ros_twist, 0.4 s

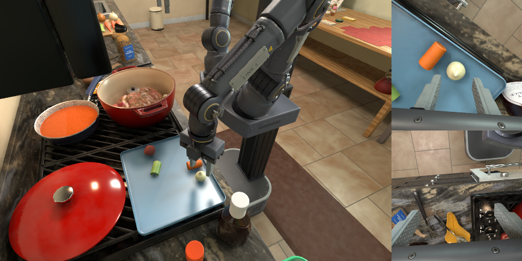R 266 -346 302, 0 0 -100, 0 100 0, 110. L 405 384 66, 0 0 -100, -50 87 0, 46. Base. Camera 575 742 575, -29 -67 -68, -92 40 0

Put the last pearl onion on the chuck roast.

right_twist: {linear: {x: 0.000, y: 0.000, z: 0.000}, angular: {x: 0.00, y: 0.00, z: 0.00}}
right_gripper: {position: 0.110}
left_twist: {linear: {x: 0.000, y: -0.006, z: -0.041}, angular: {x: 0.00, y: 0.00, z: 0.00}}
left_gripper: {position: 0.046}
cmd_vel: {linear: {x: 0.000, y: 0.000}, angular: {z: 0.000}}
